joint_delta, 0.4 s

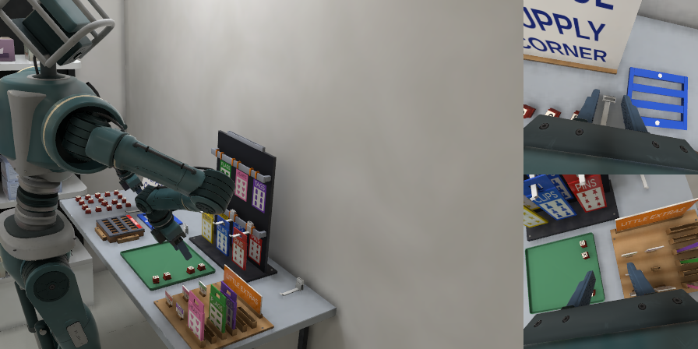R joints 68 44 -120 131 16 -77 109, 332 -157 137, 49 0 -87, 0 -100 0, 57. L joints 66 65 -119 78 -126 11 -134, 470 459 49, 50 -3 -87, -7 -100 0, 40. Torso joints 485. Base. Camera -289 -1354 866, 56 76 -34, 82 -57 7

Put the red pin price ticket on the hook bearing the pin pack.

R372581453482306538530500 L502499498499503499498500 B500500500
